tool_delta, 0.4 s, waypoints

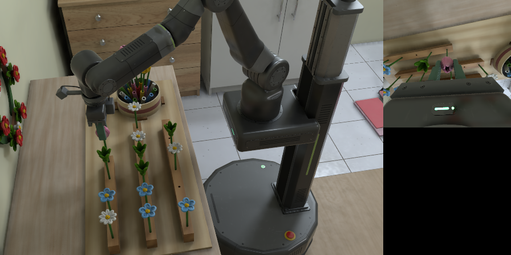R -258 847 865, 0 100 0, -9 0 100, 30. Base. Camera 1030, 0 69 72, 100 0 0

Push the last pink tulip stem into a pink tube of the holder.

R499504449500500500498 B500500500
